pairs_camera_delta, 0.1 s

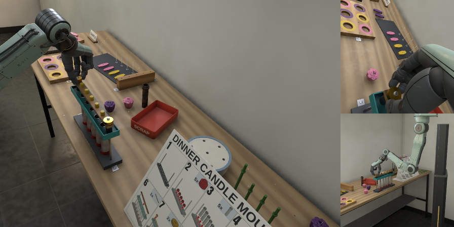R -344 -136 898, -11 78 62, 15 -60 79, 21, tips 20 33 148, 31 72 150, 8 74 150, -13 48 79. Base. Camera 689, 11 -78 -61

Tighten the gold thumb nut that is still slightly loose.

position x=+0 y=+1 z=-1 rotation rx=-0.2 ry=+1.6 rz=+1.2 grip=-17 thumb thumb_x=+2 thumb_y=+25 thumb_z=-8 index index_x=-2 index_y=-13 index_z=-5 middle middle_x=-1 middle_y=-12 middle_z=-6 ring ring_x=+0 ring_y=+0 ring_z=-4 | base forward=+0 left=+0 turn_left=+0.0
